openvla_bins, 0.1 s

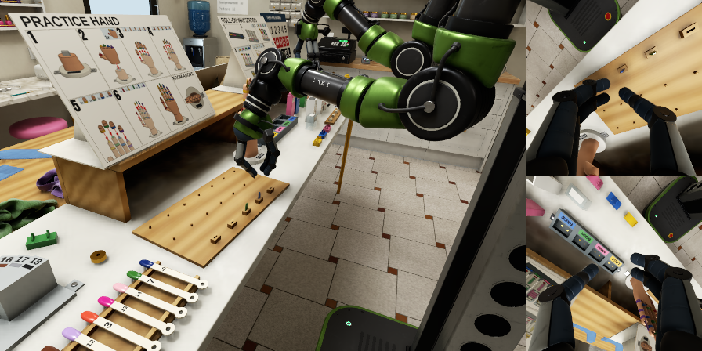R 142 -380 1088, -4 89 46, 43 43 -79, 45, tips 0 -31 146, 12 31 147, -12 31 147. L -10 -15 765, 11 86 50, -92 28 -28, 12, tips 0 15 145, 12 -14 147, -12 -14 147. Base. Camera 433, 4 -89 -46

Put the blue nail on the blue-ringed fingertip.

128 128 128 128 128 128 91 128 128 128 128 128 128 128 128 128 128 133 130 128 128 128 24 128 128 128 128 128 128 128 128 128 128 128 128
